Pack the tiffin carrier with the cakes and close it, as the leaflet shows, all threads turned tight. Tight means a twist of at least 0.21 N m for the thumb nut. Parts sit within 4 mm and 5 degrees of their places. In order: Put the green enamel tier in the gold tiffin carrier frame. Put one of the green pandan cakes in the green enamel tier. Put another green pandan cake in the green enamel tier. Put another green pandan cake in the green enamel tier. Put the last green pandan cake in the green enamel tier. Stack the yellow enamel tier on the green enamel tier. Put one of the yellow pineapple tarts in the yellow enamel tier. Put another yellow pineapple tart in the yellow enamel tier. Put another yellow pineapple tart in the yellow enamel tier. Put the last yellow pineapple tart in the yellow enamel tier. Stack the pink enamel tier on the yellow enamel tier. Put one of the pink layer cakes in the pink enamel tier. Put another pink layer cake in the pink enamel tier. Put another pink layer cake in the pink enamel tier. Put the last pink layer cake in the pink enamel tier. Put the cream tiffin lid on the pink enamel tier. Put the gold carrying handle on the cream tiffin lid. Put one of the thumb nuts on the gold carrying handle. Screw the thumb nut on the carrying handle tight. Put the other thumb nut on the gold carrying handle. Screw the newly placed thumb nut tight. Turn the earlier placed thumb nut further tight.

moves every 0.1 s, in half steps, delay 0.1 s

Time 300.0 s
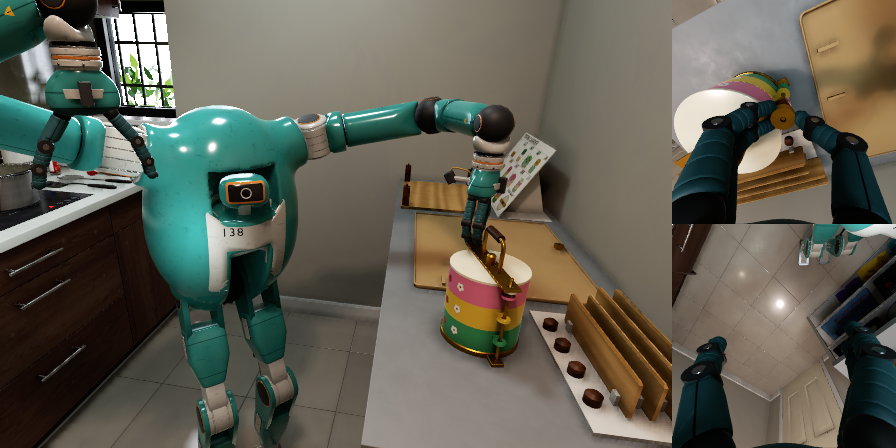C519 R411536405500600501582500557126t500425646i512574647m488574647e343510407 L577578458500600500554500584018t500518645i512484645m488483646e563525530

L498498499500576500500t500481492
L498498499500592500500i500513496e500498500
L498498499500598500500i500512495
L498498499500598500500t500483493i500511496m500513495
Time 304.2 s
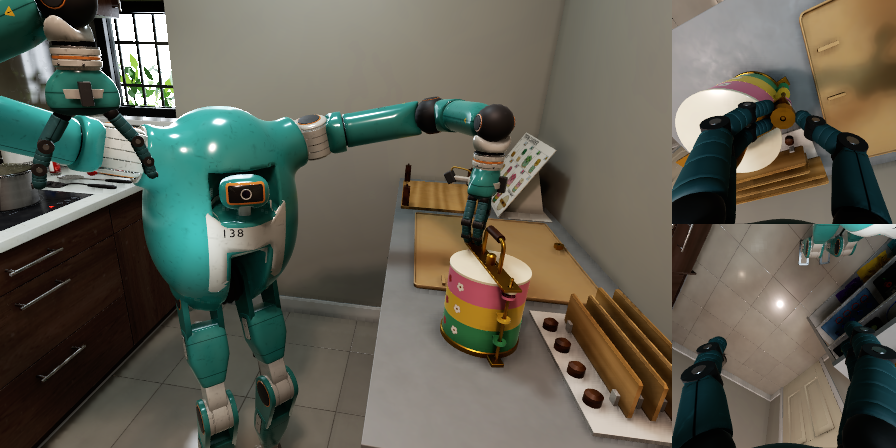C519 R411536405500600501582500557126t500425646i512574647m488574647e343510406 L577578458500600500555500584022t500520645i512481646m488480646e563525530

Lt500477489i500516494m500517494
L499498497500506500500t500476489i500516494m500517494
L499498497500540500500t500477489
L499498497500578500500e498496499
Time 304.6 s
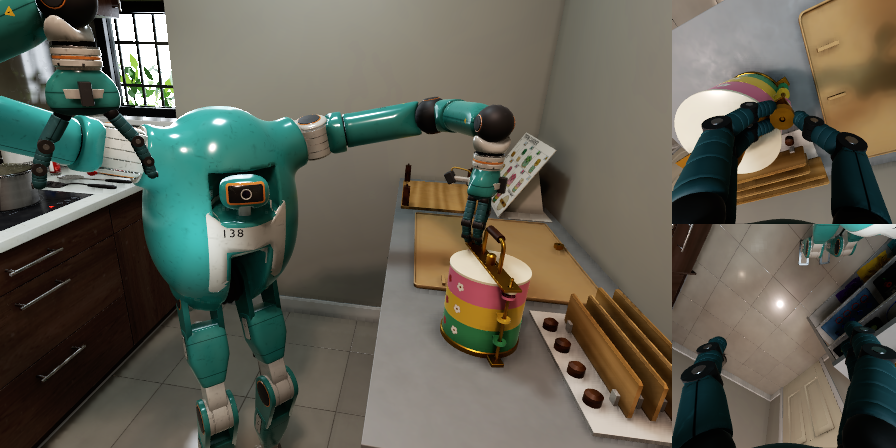C519 R411536405500600501582500557126t500425646i512574647m488574647e343510406 L577578458500600500556500583017t500518644i512484645m488483646e563525530

L499498497500594500500t500478490i500514495m500516494
L498498499500598500500
L498498499500598500500t500479491
L498498499498598499500i500513495m500515495
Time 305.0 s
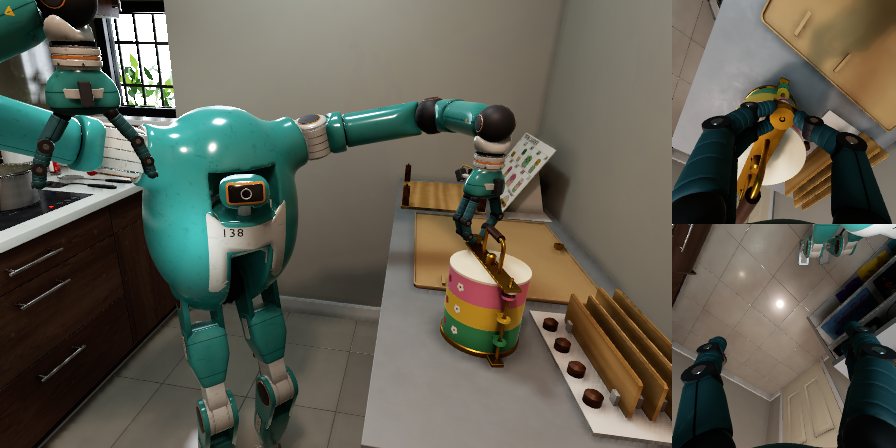C519 R411536405500600501582500557126t500425646i512574647m488574647e343510406 L577578458500600500595500532017t500518644i512484645m488482646e563525530

L497498501498598499500t500480491
L497498501500596500500i500512495m500514495
L497498501500596500500t500481492
L497498501500596500500t500482492i500511496m500513495
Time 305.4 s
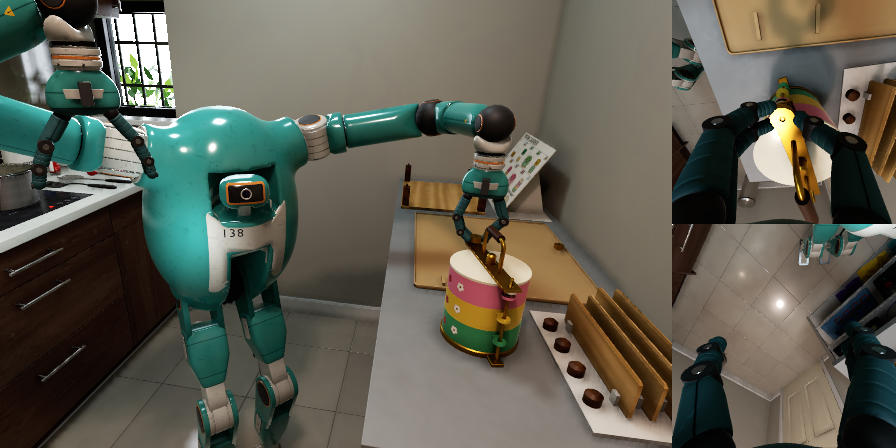C519 R411536405500600501582500557126t500425646i512574647m488574647e343510406 L578578457500600499592500460017t500518645i512484645m488482646e563527530

L497498501501598498500e498498499
L497498501501592498500t500483493i500510497m500512496
L498498503500556500500
L498498503500518500500
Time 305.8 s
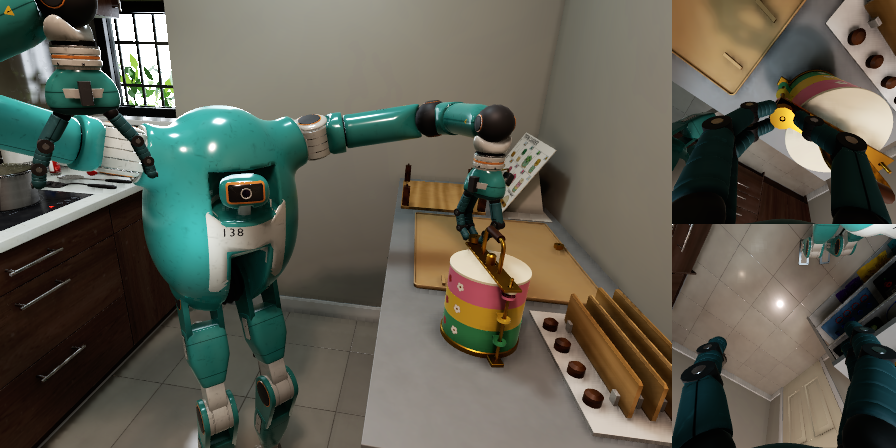C519 R411536405500600501582500557126t500425646i512574647m488574647e343510407 L577578457500600500543500410018t500518645i512484646m488482646e563527530

Lt500483493i500509496m500511496
L498498503500500500500t500484494i500509497
Lt500485494i500508497m500510497
Lt500488496i500506498m500507498
L499498502502496501500t500496498i500502499m500502499
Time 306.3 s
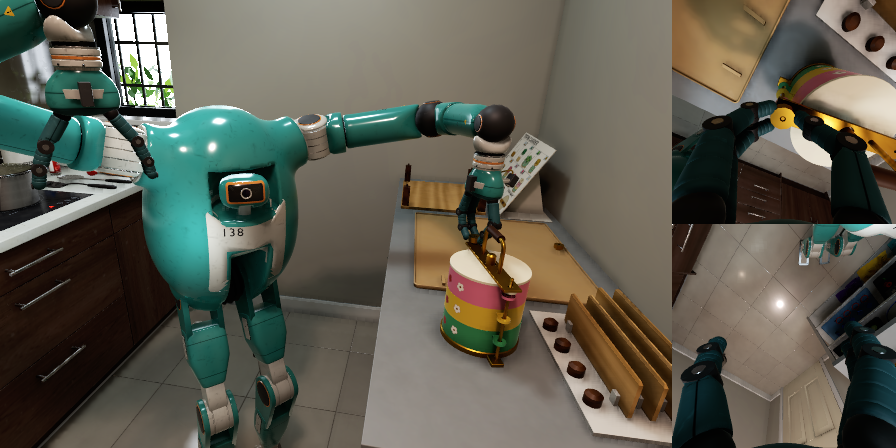C519 R411536405500600501582500557126t500425646i512574647m488574647e343510407 L577578457500600499535499406018t500518645i512484646m488483646e563527530

L498500503502490501500t500501500i500499500m500499500
L498500503500478500500t500502500i500498500m500498500
L499500502500462500500t500502500i500496500m500497500
L501500503500434500500t500502499i500496500m500497500
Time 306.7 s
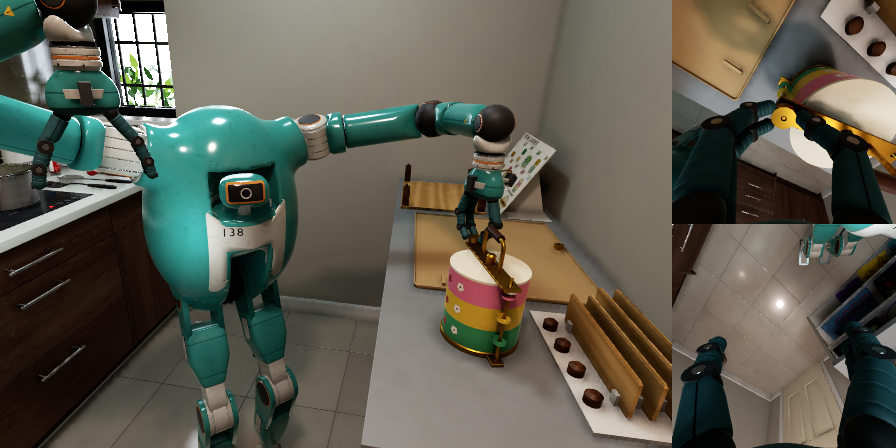C519 R411536405500600501582500557126t500425646i512574647m488574647e343510407 L577578457500600499542500409022t500521646i512483646m488481646e563527530

L502500501500408500500
L500500500502396501500
L500500500502392501500
L500500500500392500500i500499500
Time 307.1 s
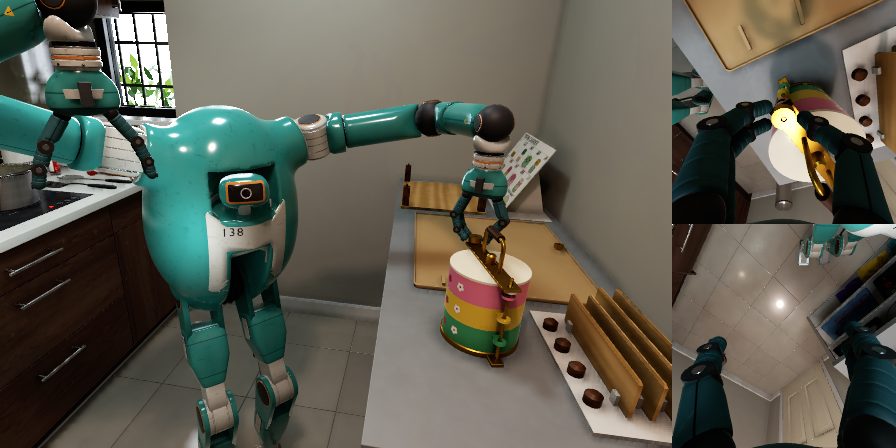C519 R411536405500600501582500557126t500425646i512574647m488574647e343510407 L577578458500600500588500452027t500523645i512479646m488479646e563527530

L500500500500392500500t500501500i500498500m500499500e499488502
L500500500502394501500t500501501
L500500500500394500500t500501501i500498501m500498501
L500498500500394500500
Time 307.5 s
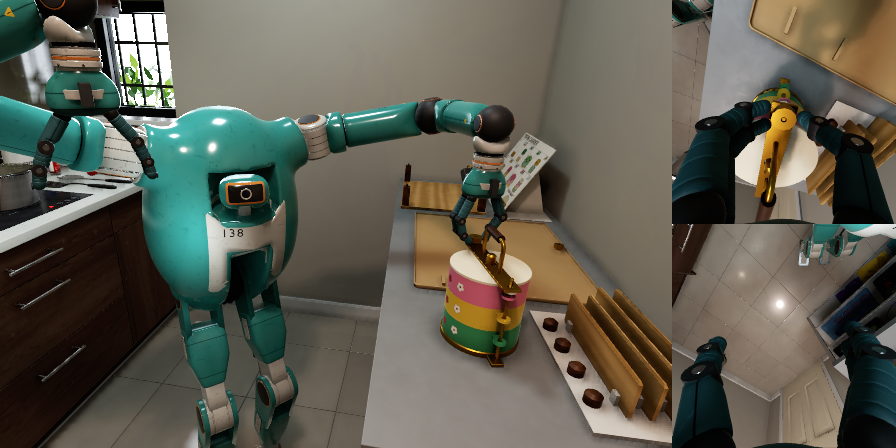C519 R411537405500600501582500557126t500425646i512574647m488574647e343511406 L577578457500600500595500530029t500524645i512478646m488478646e563525530

L500498500500400500500m500499500
L500500500500436500500
L500500500
hold
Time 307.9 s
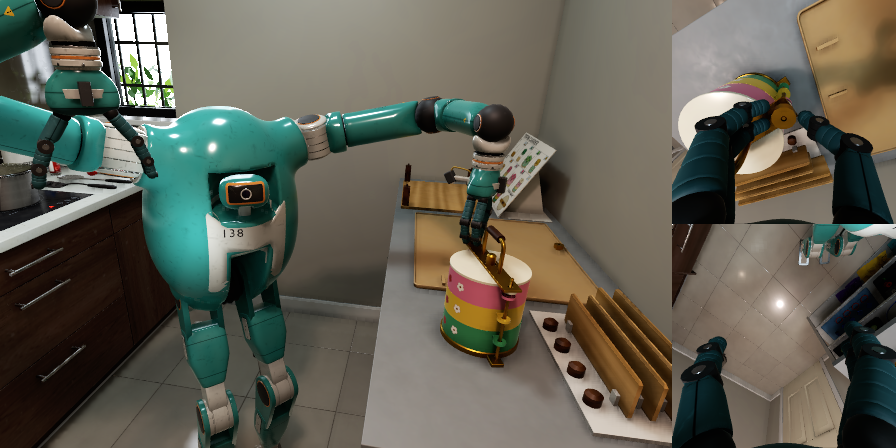C519 R410536405500600501582500557126t500425646i512574647m488574647e343510406 L577578457500600499556500583031t500524646i512476647m488477646e563525530

hold
L500500500500500500500t500495500i500505500m500504500
hold
L500500500t500495500i500506500m500504500
Lt500499499i500501499m500499500
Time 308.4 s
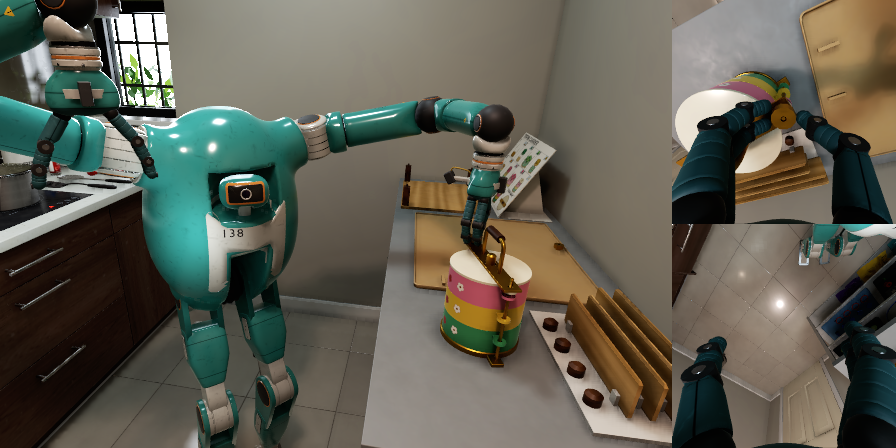C519 R411536405500600501582500557126t500425646i512574647m488574647e343510406 L577578457500600500555500584025t500521646i512479647m488479646e563525530

Lt500492497i500505498m500504499
Lt500485494i500510496m500510497
Lt500478490i500516494m500516494
Lt500475488i500519493m500518493
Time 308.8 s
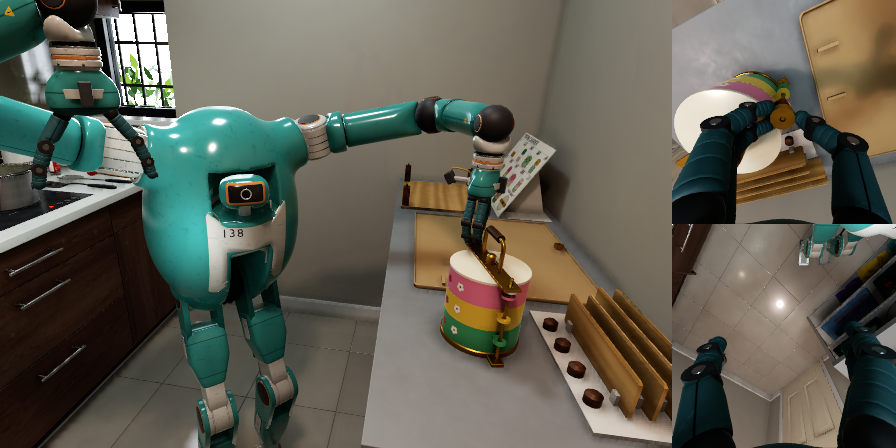C519 R411536405500600501582500557126t500425646i512574647m488574647e343510406 L577578458500600500555500584020t500519645i512483646m488482646e563525530

L498498499500522500500i500517493m500516493
L498498499500560500500t500476489i500517493m500516494
L498498499500588500500t500477489m500515494
L498498499500596500500t500478490i500516494
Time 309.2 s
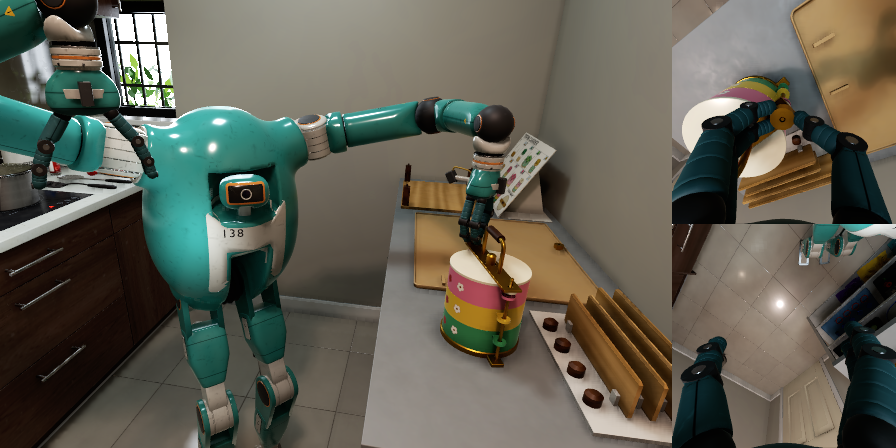C519 R411536405500600501582500557126t500425646i512574647m488574647e343510406 L577578458500600500571500570018t500518645i512484646m488483645e563525530

L498498499500596500500m500514495
L498498499500598500500e498498499
L497498501500598500500
L497498501500598500500t500479491i500515494
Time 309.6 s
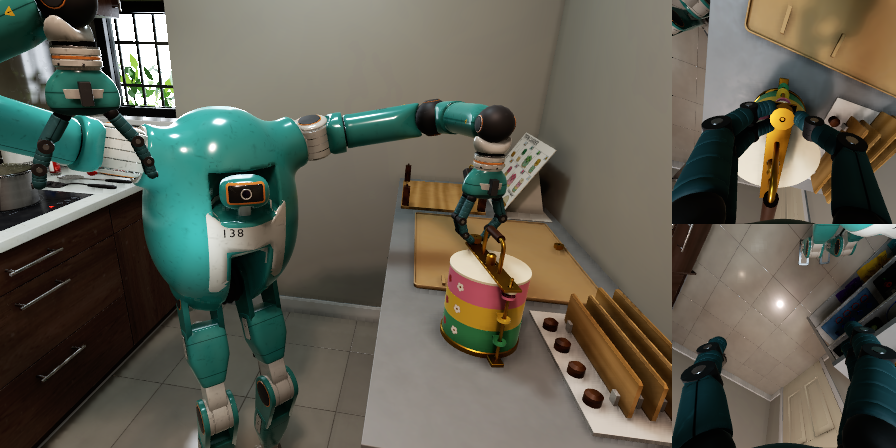C519 R411536405500600501582500557126t500425646i512574647m488574647e343510406 L577578457500600500600500506018t500518645i512484646m488483646e563526530

L497498501500598500500
L497498501500598500500t500480491i500514495m500513495
L497498501500598500500
L496498502500598500500t500480492
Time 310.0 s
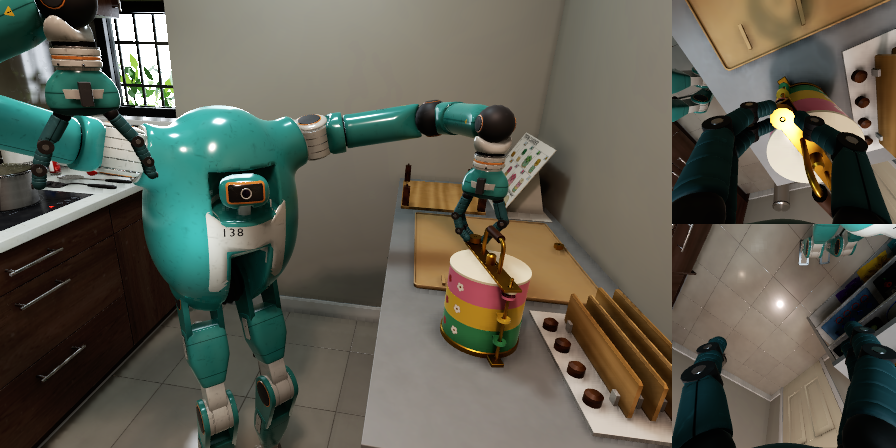C519 R411536405500600501582500557126t500425646i512574647m488574647e343510407 L577578457500600500578500437018t500518645i512484646m488483646e563527530

L498498503500576500500
L498498503500536500500
L498498503500510500500t500481492i500513495m500511496
Lt500482492i500512495
